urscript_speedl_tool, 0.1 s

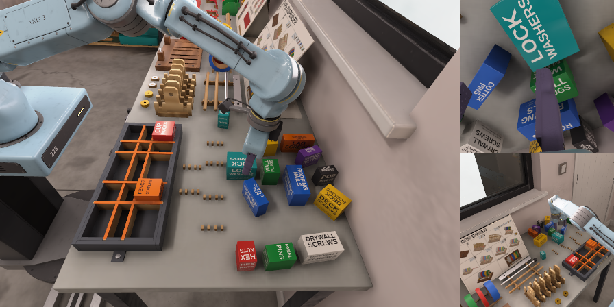R 78 408 402, -10 99 3, 28 0 96, 61. Base. Camera 510, 4 73 69, 100 -6 0

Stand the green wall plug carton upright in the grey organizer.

speedl(in_tool([-0.148, 0.096, 0.038, 0.02, -0.27, -0.98]), a=5)
rq_move(39)
set_base([0.000, 0.000, 0.00])
